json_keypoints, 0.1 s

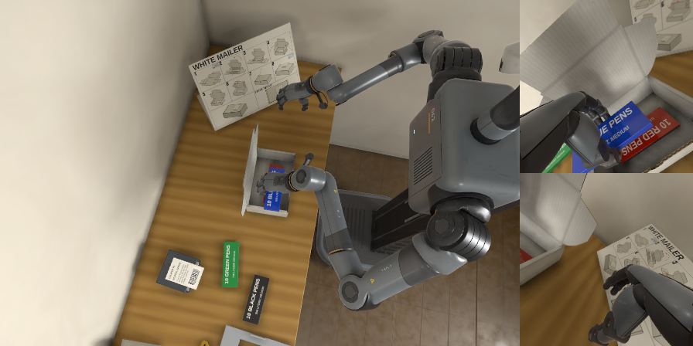R 470 -288 132, 0 0 -100, 100 -1 0, 70, tips 17 4 124, 28 90 125, 6 90 125, -16 90 121. L 497 39 120, 0 0 -100, -100 1 0, 51, tips 17 -11 124, 26 -79 125, 6 -79 125, -15 -79 121. Base. Camera 486 406 1309, 6 -33 -94, -99 -15 -1
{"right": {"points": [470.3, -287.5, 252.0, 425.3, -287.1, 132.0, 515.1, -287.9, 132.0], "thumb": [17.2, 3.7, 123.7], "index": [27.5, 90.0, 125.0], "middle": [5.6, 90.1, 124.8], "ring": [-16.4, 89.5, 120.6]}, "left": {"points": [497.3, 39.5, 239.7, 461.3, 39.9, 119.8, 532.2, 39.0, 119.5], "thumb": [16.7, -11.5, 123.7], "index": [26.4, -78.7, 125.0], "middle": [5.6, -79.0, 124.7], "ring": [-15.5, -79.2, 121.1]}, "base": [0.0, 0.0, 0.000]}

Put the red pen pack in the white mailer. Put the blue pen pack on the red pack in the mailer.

{"right": {"points": [470.3, -290.9, 252.2, 425.2, -290.7, 132.2, 514.9, -291.6, 132.1], "thumb": [17.2, 3.2, 123.7], "index": [27.7, 90.3, 124.9], "middle": [5.6, 89.9, 124.8], "ring": [-16.7, 89.7, 120.6]}, "left": {"points": [501.7, -2.7, 237.9, 473.2, -2.7, 117.9, 529.5, -3.5, 117.8], "thumb": [17.5, -22.7, 122.9], "index": [26.0, -71.9, 124.3], "middle": [5.6, -75.4, 124.0], "ring": [-15.4, -77.2, 120.4]}}
